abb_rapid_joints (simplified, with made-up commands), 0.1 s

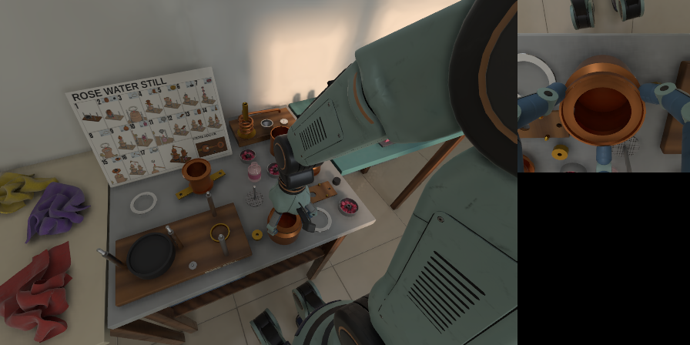R joints 9 -5 142 4 32 -62, 254 -42 75, 1 0 -100, 65 76 1, 80, tips 0 -49 146, 41 23 146, -41 25 146. Torso joints 184. Base. Camera 43 170 627, 53 -33 -78, -52 -85 0
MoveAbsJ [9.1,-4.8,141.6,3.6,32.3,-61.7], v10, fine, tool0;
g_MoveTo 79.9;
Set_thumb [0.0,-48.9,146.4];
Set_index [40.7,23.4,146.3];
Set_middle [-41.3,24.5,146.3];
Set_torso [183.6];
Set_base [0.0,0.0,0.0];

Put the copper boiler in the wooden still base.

MoveAbsJ [9.1,-6.0,141.3,3.6,33.7,-61.6], v50, fine, tool0;
g_MoveTo 64.9;
Set_thumb [0.0,-26.2,141.6];
Set_index [12.2,7.3,137.5];
Set_middle [-11.7,6.9,137.5];
